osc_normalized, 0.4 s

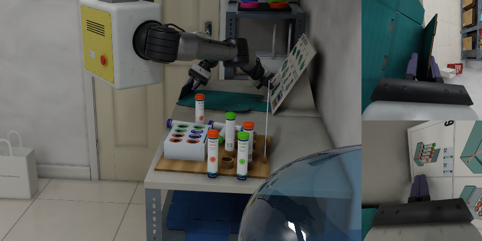R 761 62 907, 76 8 -64, 62 -36 69, 0. L 453 249 898, -74 -10 -66, -51 73 46, 22. Base. Camera -741 -1607 1528, 49 80 -34, 85 -53 0

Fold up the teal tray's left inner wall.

[0.000, 0.000, 0.000, 0.000, 0.000, 0.000, 0.89, 0.065, 0.064, -0.041, -0.013, 0.001, -0.015, 0.54, 0.000, 0.000, 0.000]
